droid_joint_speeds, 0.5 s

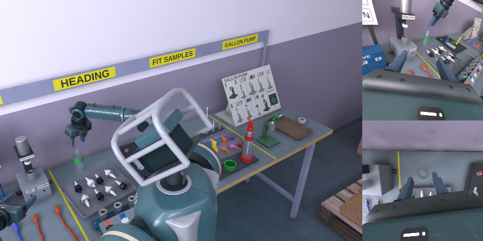R joints 98 27 -98 44 88 -75 33, 695 -299 173, 33 -8 -94, -25 -97 -1, 48. L joints 45 23 -21 77 -84 66 -56, 609 92 190, 32 -92 -24, -94 -33 0, 76. Torso joints 347. Base. Camera -298 633 1052, 37 -77 -51, -90 -44 0

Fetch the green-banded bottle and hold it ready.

[-0.04, -0.01, -0.04, 0.01, 0.01, 0.06, 0.02, 0.59, 0.00, 0.00, 0.00, 0.00, 0.00, 0.00, 0.00, 0.31, 0.001, 0.000, 0.000, 0.000]
